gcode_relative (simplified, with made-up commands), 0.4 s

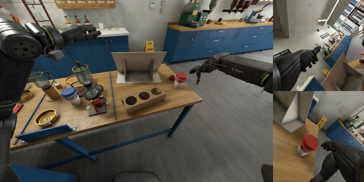R 659 -401 947, -1 0 -100, 100 -8 -1, 81, tips 13 -24 96, 18 102 96, 3 103 97, -10 103 94, -24 99 77. L 529 174 1204, 59 -36 -72, -59 42 -69, 0, tips 54 -80 67, 19 -68 89, 4 -71 93, -11 -66 89, -26 -58 77. Base. Head 0 44. Camera 134 1 1330, 72 0 -69, 0 -100 0

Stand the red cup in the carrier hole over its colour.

T1 G91 G1 X0.5 Y1.3 Z0.4
T2 G91 G1 X0.4 Y1.8 Z-0.4
M100 (base) 64.8 73.9 -9.7
